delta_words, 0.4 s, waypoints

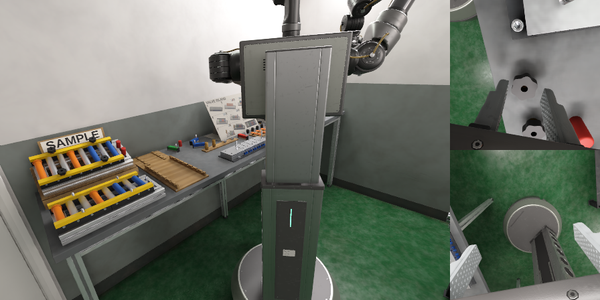R 562 103 1114, 0 100 0, 68 0 -74, 110. L 294 484 1383, 0 100 -1, -38 1 92, 39. Base. Camera 525, -3 38 93, 100 7 0

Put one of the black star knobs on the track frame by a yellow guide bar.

R right 0 L right 1 down 21 near 1 tipaway 1 B500500500
